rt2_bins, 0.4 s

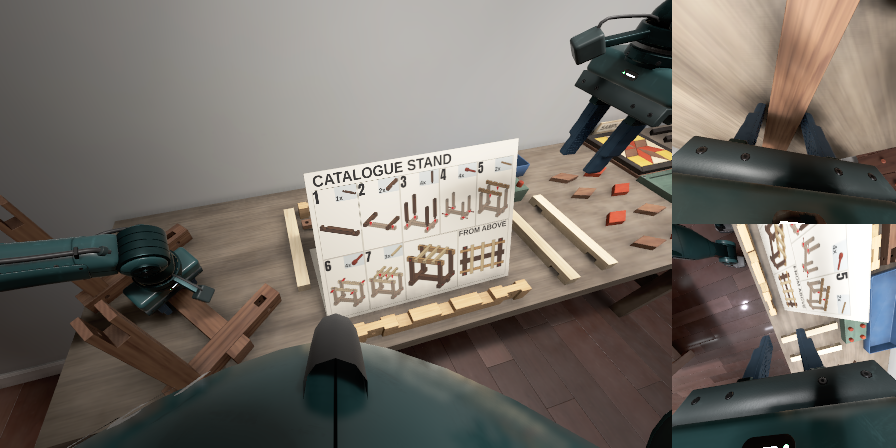R 441 -349 1126, 0 1 -100, 98 18 0, 35. L 378 321 827, 15 21 -97, -82 57 0, 51. Base. Head 0 48. Camera 108 0 1350, 67 0 -74, 0 -100 0

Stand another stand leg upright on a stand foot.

0 128 128 128 128 128 128 175 124 126 163 133 127 147 137 128 128 128 128 128
